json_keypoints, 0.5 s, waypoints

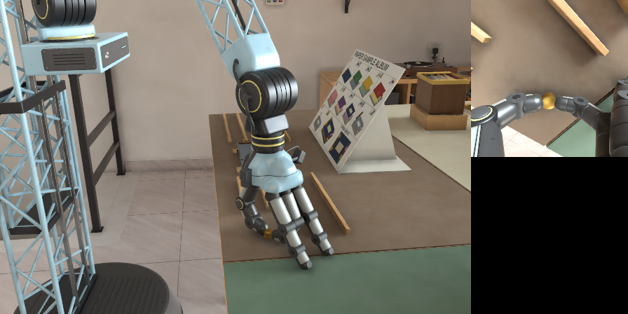R 582 -557 7, 1 -2 -100, 67 -74 2, 15, tips 0 -21 157, 30 111 168, 0 17 159, -30 110 169. Camera 526 -1330 448, -1 94 -34, 100 -1 -3
{"arm": {"points": [580.9, -554.1, 127.2, 570.6, -544.0, 6.8, 593.7, -569.7, 7.6], "thumb": [0.0, -21.2, 156.9], "index": [30.3, 110.8, 168.2], "middle": [0.0, 16.7, 159.0], "ring": [-30.3, 110.3, 168.5]}}

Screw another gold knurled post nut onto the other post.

{"arm": {"points": [580.1, -554.0, 155.9, 573.7, -546.3, 35.9, 586.9, -561.3, 35.9], "thumb": [0.0, -5.7, 148.7], "index": [30.3, 108.0, 169.7], "middle": [0.0, -8.3, 143.5], "ring": [-30.3, 108.0, 170.4]}}
